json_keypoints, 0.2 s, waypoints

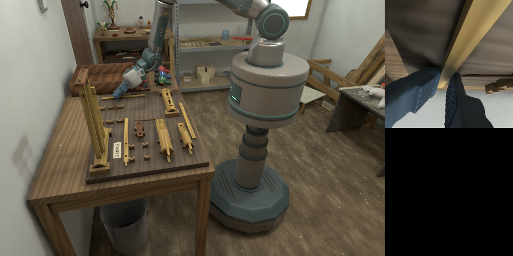R 714 -109 803, 75 17 -64, -2 97 23, 13. Base. Camera 587 1023 1356, -18 -81 -56, -98 20 2
{"arm": {"points": [624.4, -128.5, 880.4, 714.4, -124.6, 799.4, 713.7, -92.4, 806.9]}, "base": [0.0, 0.0, 0.000]}

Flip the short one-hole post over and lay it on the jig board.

{"arm": {"points": [624.1, -127.0, 904.1, 714.3, -121.8, 823.7, 713.6, -92.1, 830.6]}, "base": [-0.2, -0.3, 0.000]}
